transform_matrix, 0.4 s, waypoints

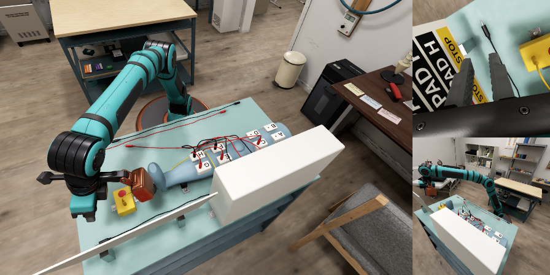R 570 -724 1046, 5 -25 -97, -84 52 -18, 20. Base. Camera 899 -668 1651, -40 47 -79, 69 72 7
matrix: -0.545 -0.837 0.054 0.570 -0.819 0.516 -0.251 -0.724 0.182 -0.181 -0.966 1.046; gripper: 0.020
base: 0.000 0.000 0.000

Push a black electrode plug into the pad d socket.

matrix: -0.299 -0.951 0.077 0.572 -0.905 0.257 -0.339 -0.736 0.303 -0.171 -0.938 0.905
